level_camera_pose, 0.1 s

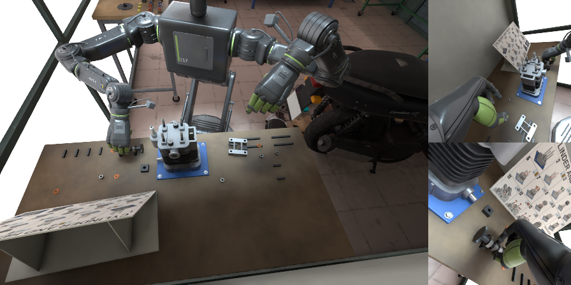R -317 670 405, -22 97 -2, 14 1 -99, 3, tips 15 32 124, 18 57 125, 7 44 71, -10 41 63, -21 40 57. L 125 408 400, -22 97 14, 56 1 83, 17, tips 15 -24 125, 15 -69 125, 6 -43 75, -10 -40 66, -21 -39 60. Base. Camera 1498, 3 83 55, 100 -3 0
R421667351478597498514501401003t500500500i500500500m500500500r500500500l500500500 L531602350478597514556501583017t500500500i500500500m500500500r500500500l500500500 B500500500

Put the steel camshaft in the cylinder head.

R421667351477597498514501401000t504535484i505469482m500500497r500500498l501501498 Lt500499499
